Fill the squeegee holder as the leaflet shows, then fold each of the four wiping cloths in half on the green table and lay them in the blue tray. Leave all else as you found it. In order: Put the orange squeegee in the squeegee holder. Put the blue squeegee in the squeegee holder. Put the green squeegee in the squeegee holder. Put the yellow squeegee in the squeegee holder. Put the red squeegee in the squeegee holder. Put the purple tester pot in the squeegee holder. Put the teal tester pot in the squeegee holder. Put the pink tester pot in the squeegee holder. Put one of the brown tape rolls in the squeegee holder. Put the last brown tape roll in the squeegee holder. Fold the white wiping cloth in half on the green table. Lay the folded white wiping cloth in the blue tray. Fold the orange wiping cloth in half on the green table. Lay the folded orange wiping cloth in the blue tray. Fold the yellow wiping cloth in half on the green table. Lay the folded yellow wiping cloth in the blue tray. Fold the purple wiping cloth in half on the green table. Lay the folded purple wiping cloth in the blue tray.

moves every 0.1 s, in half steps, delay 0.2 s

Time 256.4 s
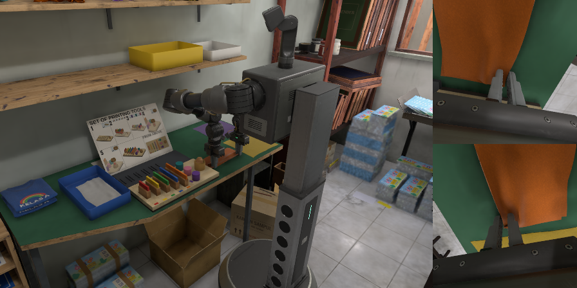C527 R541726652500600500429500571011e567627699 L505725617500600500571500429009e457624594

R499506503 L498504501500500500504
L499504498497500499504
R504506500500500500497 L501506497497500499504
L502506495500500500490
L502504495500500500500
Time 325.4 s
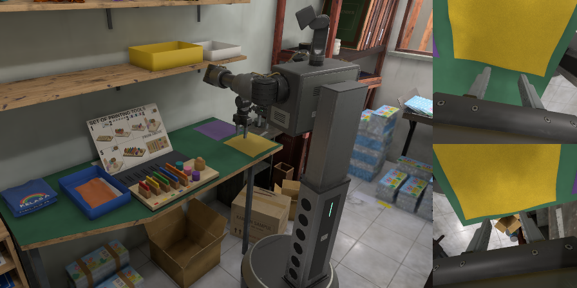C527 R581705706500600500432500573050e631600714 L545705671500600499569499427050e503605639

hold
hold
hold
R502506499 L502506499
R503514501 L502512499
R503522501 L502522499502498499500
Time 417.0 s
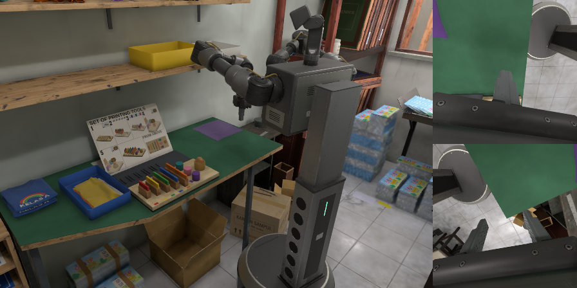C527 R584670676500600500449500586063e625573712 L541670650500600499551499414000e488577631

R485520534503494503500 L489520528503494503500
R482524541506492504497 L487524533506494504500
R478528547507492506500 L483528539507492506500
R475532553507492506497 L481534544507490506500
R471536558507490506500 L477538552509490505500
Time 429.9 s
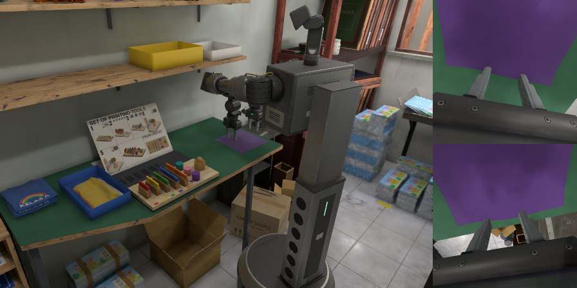C527 R568716717500600499431501573050e620613712 L531716683501600499569499427050e500615640

R499530498 L498530501
R499524498 L500524500
R500520500 L502520499
R500514500 L500516500
R500510500 L500512500
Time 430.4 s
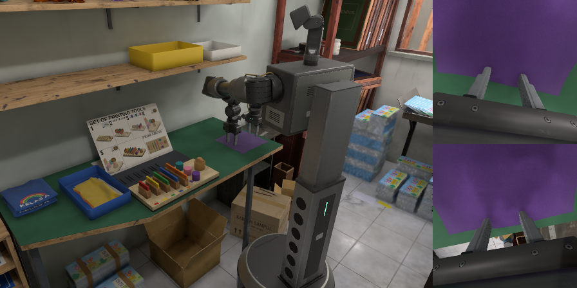C527 R568723717500600500431500573050e618619711 L531723683500600500569500427050e502621640

hold
R500502500
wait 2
R500502500 L500500500
R500504500 L500504500
R500508500 L500506500
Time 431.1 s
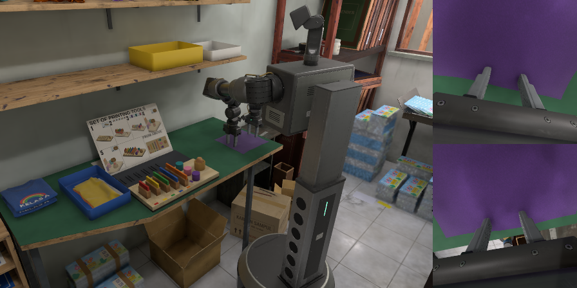C527 R568725717500600500431500573050e618620710 L531725683500600500569500427050e502623640

R500508500 L500506500
R500508500 L500506500
R500510500
hold
R500508500 L500508500
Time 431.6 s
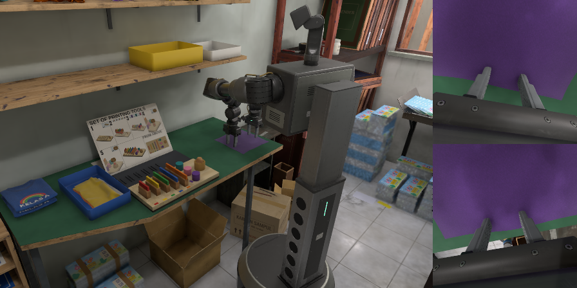C527 R568726717500600501431500573050e617621709 L531726683500600501569500427050e503623640

hold
hold
R500508500500500500497 L500506500500500500497
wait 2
L500508500
R500508500499500503497 L500508500500500500497
hold
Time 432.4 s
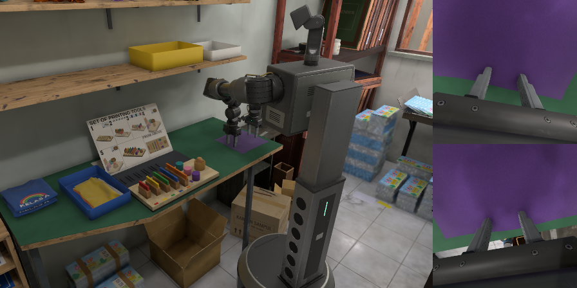C527 R568726717500600501431500572048e617621709 L531726683500600500569500427048e503623640

R500508500500500500497 L498506501500500500497
hold
R499508503500502500497 L498508501500500500497
hold
R499508503500500500497 L498506501500500500497
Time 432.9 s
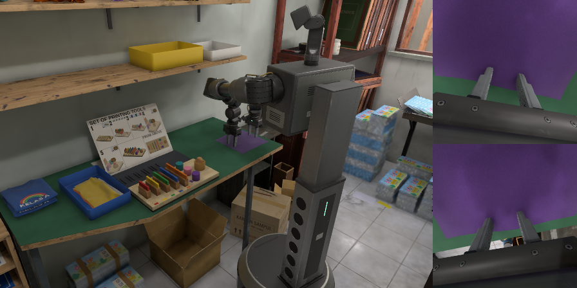C527 R568726717500600501431500572044e617621709 L532726683500600500569500427043e503623640

hold
R499508503500500500497 L498508501500500500497
hold
R500506500499500503497 L498508501500500500497
R500508500
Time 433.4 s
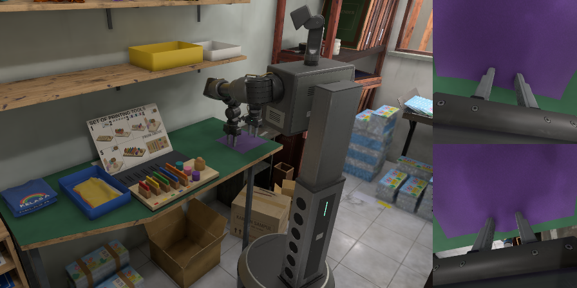C527 R568726717501600501431500573038e617621709 L532726683500600500569500427037e503623640

R499508503500500500497 L498508501500500500497
hold
R499508503500500500497 L498506501500500500497
hold
R501508502500500500497 L498508501500500500497
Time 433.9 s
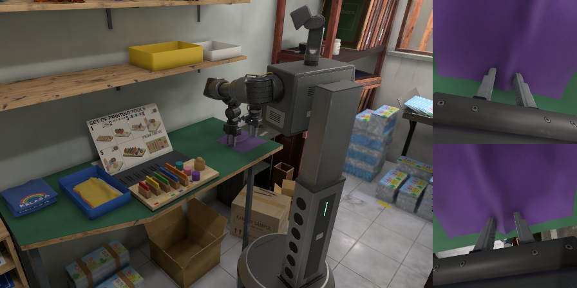C527 R568726717500600500431500573033e617621709 L531726683500600500569500427033e503623640

hold
R499508503500500500497 L500508500500500500497
hold
R499508503500500500497 L498508501500500500497
hold
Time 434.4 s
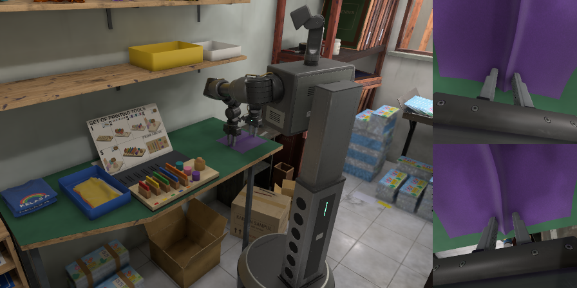C527 R568726717500600500431500572027e617621709 L531726683500600500569500427026e503623640

R500508500500502500497 L499506503499500498497
hold
R500508500498500501497 L498508501500500500497
hold
R501508502501500502497 L500508500500500500497
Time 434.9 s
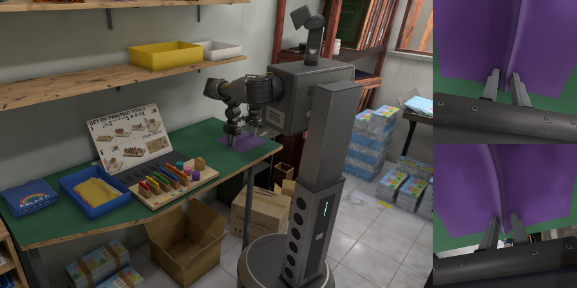C527 R568726717500600501432500573023e617621709 L531726683500600500569500427022e503623640

hold
R501508502500500500497 L500506500500500500497
hold
R499508503500500500497 L500508500500500500497
hold
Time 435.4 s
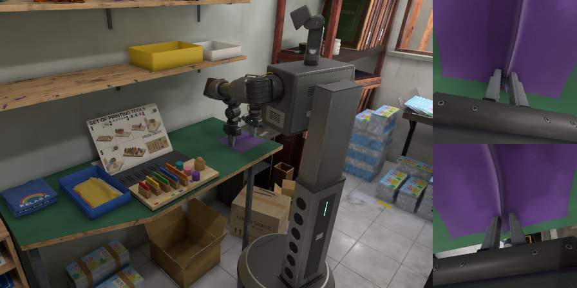C527 R568726717500600501431499573017e618621710 L531726683500600500569500427015e503623640

R499508503500500500497 L500508500499500498497
hold
R499508503500500500497 L498508501500500500497
L498508501500500500500
R499508503500500500497 L500508500500500500497
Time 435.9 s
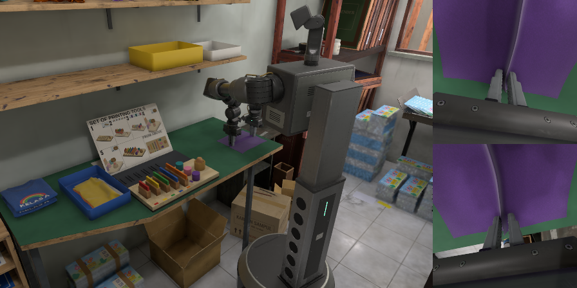C527 R568726717500600501431500573013e617621709 L532726683500600500569500427011e503623640

hold
R499508503500500500497
hold
hold
hold
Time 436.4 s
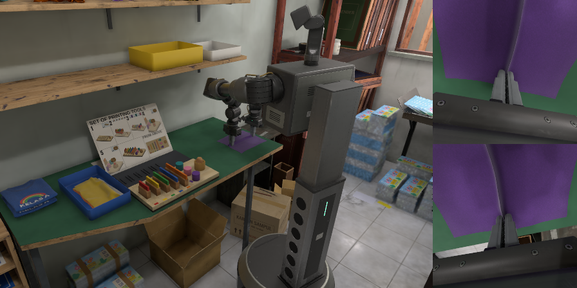C527 R568726717501600501431500572002e617621709 L532726683500600501569500427002e503623640

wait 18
R499504503 L498504501
R499498503 L498498501
R499490503499502503500 L499490503
R499482503 L499482503
R500472500 L500472500
R501466497 L501466497
R500460500 L499462498
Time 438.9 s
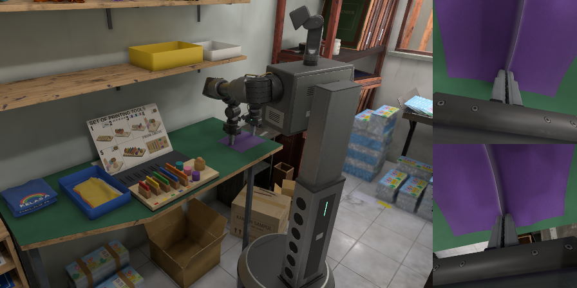C527 R568724717500600500432500573002e618620710 L531724683500600500569500427002e502622640

R500456500 L500458500
R500454500 L500454500
R500450500 L500450500
R499448498 L499448498498500501500
R497446499 L497448499
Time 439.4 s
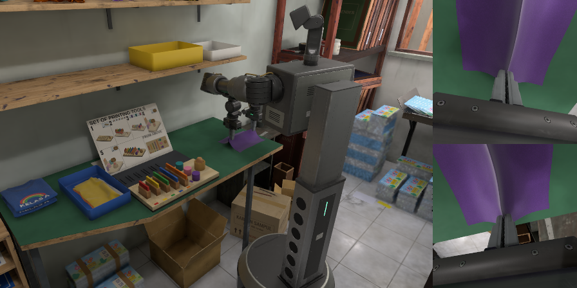C527 R568714717499600500432499573002e621613713 L531714683500600501569500427002e499615640

R499450498 L497450499
R498454501 L497454499
R498460501 L500458500
R498464501e501472502 L500464500
R499470498e500474500 L500470500e497474499
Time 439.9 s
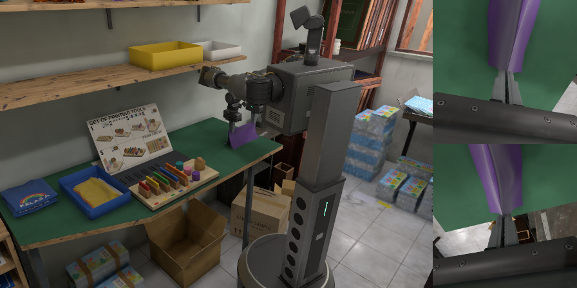C527 R568702717499600500432499573002e623605715 L531702683500600500569500427002e497607640

R499474498e501484502 L499476498e498472501
R500482500e500486500 L499480498e499472503
R500488500 L500486500e500478504
R500492500 Le500486504
hold
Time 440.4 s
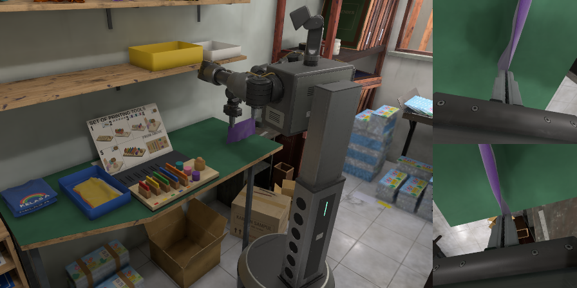C527 R567695717499600500432499573002e623600715 L531695682500600500569500427002e496600640

hold
hold
hold
hold
hold
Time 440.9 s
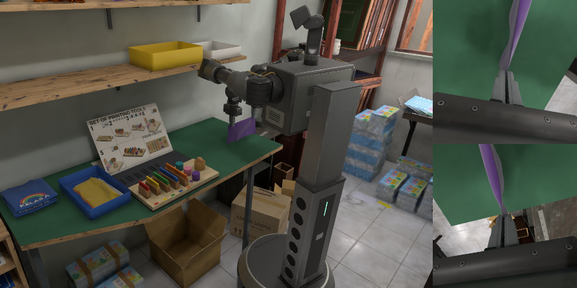C527 R567694717499600500432499573002e623599715 L531694683500600500569500427002e497598640

hold
hold
hold
hold
R503502497499500498500 L503504497
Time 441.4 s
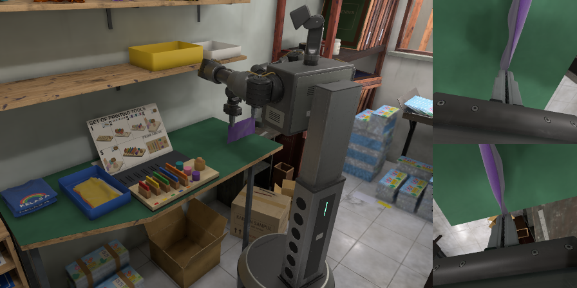C527 R567694717499600500432499573002e623599715 L531694683500600500569500427002e497599640

R504508494 L504508494
R507514491 L509516490
R511518489 L510520487
R514522486 L515524483
R517528483 L519526482
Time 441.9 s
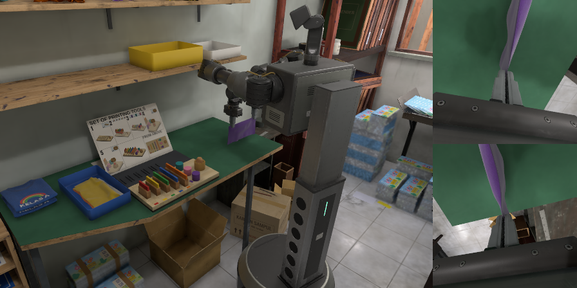C527 R568695716500600500432500573002e623600715 L532695682500600500569500427002e497600640

R521530477500498500500 L522528479
R525530475 L523530476
R524530473 L524530473
R525532475 L524532473
R525532475 L525530475
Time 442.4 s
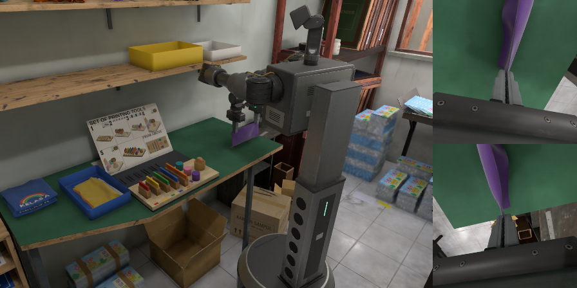C527 R572702711500600500431500572002e626605716 L536702677500600500569500427002e497605640

R525532475 L525532475
R524532473 L525532475
R523532476 L524532473
R524532473 L524532473
R525532475 L523532476
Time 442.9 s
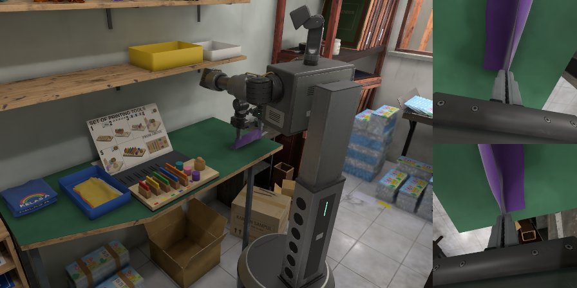C527 R578710705500600500431500572002e630611717 L542710671500600500569500427002e499611640

R523530476 L523532476
R521530477 L524530478
R520528479 L522528479
R520526479 L518526480
R517522483e506512500 L516522481
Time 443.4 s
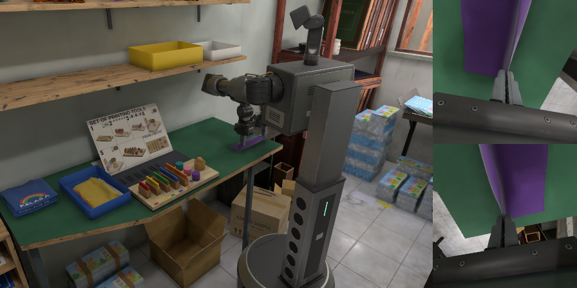C527 R584718699500600500431500572002e633617717 L548718665500600500569500427002e501618640

R515520483 L515518483501500497500
R512514487 L513514489
R511512489 L511512489
R509508490 L510510492
R508506493 L506506493
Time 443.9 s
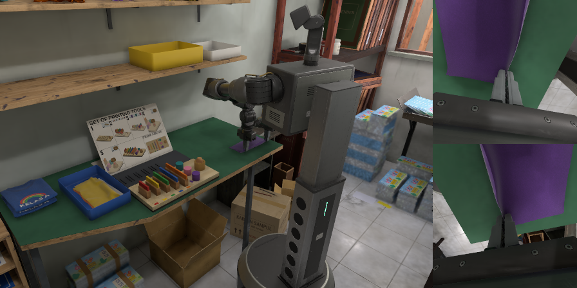C527 R588723695500600500431500572002e634621716 L552723661501600500569500427002e503623640

L503502497
L501500497
hold
hold
hold
hold
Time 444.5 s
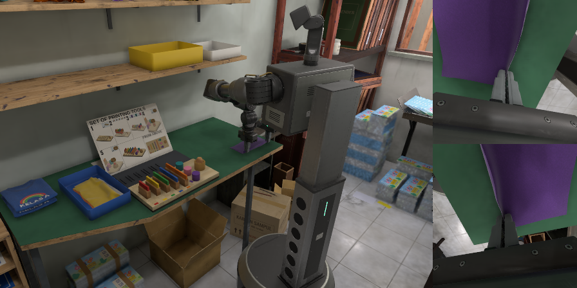C527 R589724693500600500431500572002e635622716 L553724659501600500569500427002e503625640

hold
R499498498
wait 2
R500500500
hold
R500500500500500500523 L502500499500500500524
R505500496 L505500496
R507500491 L507500491
R511500489 L510500487
R511498489 L511498489
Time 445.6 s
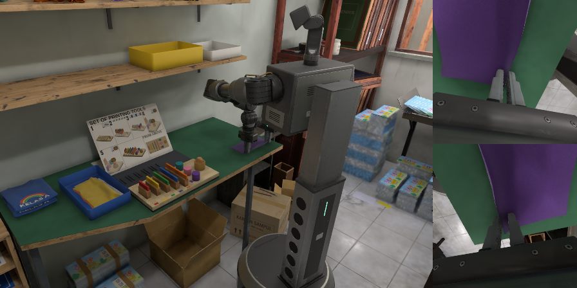C527 R590724693500600500431500573021e635622716 L553724659501600500569500427015e503625640

R508496493 L508496493
R503492497 L503492497
R500488500 L500488500
R500486500 L498486501
R500486500 L500486500
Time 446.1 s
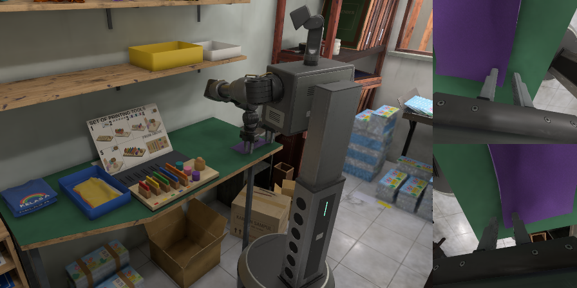C527 R591723691500600500431500572025e636622717 L555723657501600500569500427026e504625640

R500488500 L500488500
R500492500 L500492500
hold
hold
hold
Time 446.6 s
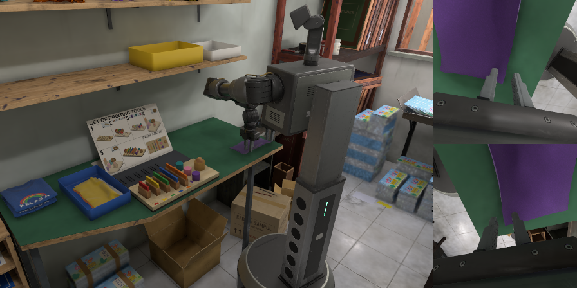C527 R591720691500600500431500572025e636620717 L555721657501600500569500427026e503623641

R498502501500500500510 L498502501499500503510
R495504504 L495502504
R494506507 L492504507
R492506507 L490506508
R493510505 L491510506
R494512502 L494512502
